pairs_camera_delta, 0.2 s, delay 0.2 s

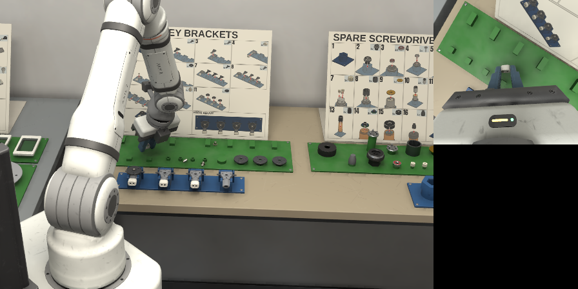R -183 2 1895, -31 54 78, 81 -28 51, 20. Base. Camera 1024, 2 -85 -52

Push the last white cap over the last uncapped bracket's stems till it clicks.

position x=-1 y=+11 z=+6 rotation rx=+3.4 ry=-1.8 rz=+0.2 grip=-8 | base forward=+0 left=+0 turn_left=+0.0
